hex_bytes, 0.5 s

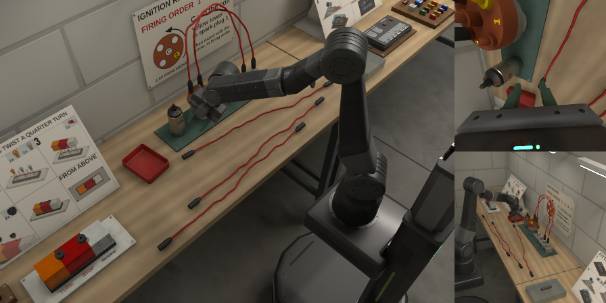R -126 1007 967, -44 90 5, 79 41 -47, 38. Base. Camera 1118, -2 77 64, 100 3 0

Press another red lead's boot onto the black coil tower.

6C28C19955A3711BC9A6E800800800
